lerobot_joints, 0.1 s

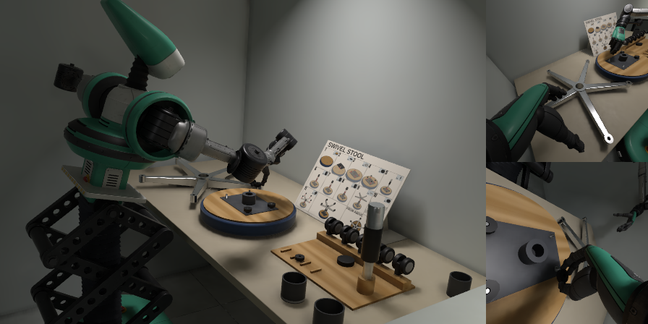R joints 78 14 -60 59 95 -84 -104, 585 13 121, 21 21 -96, -70 72 0, 20, tips 14 28 124, 24 64 126, 6 62 124, -10 43 56, -22 42 51. L joints 79 110 -79 88 147 -68 -45, 371 524 229, -15 -46 -88, -96 29 0, 96, tips 15 12 123, 21 -106 124, 4 -106 125, -12 -107 122, -28 -104 102. Torso joints 142. Base. Camera -478 -1505 761, 52 80 -29, 84 -53 5
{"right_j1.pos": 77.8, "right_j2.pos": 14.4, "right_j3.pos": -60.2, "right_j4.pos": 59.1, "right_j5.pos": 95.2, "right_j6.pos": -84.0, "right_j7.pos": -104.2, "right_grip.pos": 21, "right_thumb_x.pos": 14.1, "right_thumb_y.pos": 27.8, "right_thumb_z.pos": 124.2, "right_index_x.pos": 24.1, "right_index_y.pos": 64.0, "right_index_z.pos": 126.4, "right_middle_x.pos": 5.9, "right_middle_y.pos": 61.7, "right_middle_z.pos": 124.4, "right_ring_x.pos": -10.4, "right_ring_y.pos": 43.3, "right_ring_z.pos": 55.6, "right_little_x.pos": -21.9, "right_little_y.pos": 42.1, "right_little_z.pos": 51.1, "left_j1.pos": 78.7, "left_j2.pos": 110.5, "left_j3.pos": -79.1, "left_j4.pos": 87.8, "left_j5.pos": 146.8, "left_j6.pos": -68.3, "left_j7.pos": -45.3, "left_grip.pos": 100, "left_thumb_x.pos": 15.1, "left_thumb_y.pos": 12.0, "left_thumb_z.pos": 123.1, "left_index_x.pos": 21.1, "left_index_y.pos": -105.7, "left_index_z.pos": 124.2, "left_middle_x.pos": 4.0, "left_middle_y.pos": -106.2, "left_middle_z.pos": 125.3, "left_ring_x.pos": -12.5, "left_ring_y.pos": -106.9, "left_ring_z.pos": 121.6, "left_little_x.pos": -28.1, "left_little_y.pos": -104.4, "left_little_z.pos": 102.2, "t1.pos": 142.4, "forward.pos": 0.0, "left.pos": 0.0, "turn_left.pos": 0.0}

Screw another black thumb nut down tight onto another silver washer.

{"right_j1.pos": 78.1, "right_j2.pos": 9.6, "right_j3.pos": -61.2, "right_j4.pos": 54.3, "right_j5.pos": 93.9, "right_j6.pos": -83.3, "right_j7.pos": -106.5, "right_grip.pos": 5, "right_thumb_x.pos": 17.0, "right_thumb_y.pos": 44.8, "right_thumb_z.pos": 119.1, "right_index_x.pos": 22.7, "right_index_y.pos": 50.9, "right_index_z.pos": 122.2, "right_middle_x.pos": 5.8, "right_middle_y.pos": 56.9, "right_middle_z.pos": 122.6, "right_ring_x.pos": -10.6, "right_ring_y.pos": 43.7, "right_ring_z.pos": 55.3, "right_little_x.pos": -21.2, "right_little_y.pos": 41.2, "right_little_z.pos": 51.8, "left_j1.pos": 78.7, "left_j2.pos": 110.5, "left_j3.pos": -79.1, "left_j4.pos": 87.9, "left_j5.pos": 146.9, "left_j6.pos": -68.3, "left_j7.pos": -45.2, "left_grip.pos": 100, "left_thumb_x.pos": 15.1, "left_thumb_y.pos": 12.0, "left_thumb_z.pos": 123.1, "left_index_x.pos": 21.1, "left_index_y.pos": -105.7, "left_index_z.pos": 124.2, "left_middle_x.pos": 4.0, "left_middle_y.pos": -106.2, "left_middle_z.pos": 125.3, "left_ring_x.pos": -12.5, "left_ring_y.pos": -106.9, "left_ring_z.pos": 121.6, "left_little_x.pos": -28.1, "left_little_y.pos": -104.4, "left_little_z.pos": 102.2, "t1.pos": 142.4, "forward.pos": -0.1, "left.pos": -0.1, "turn_left.pos": 0.0}
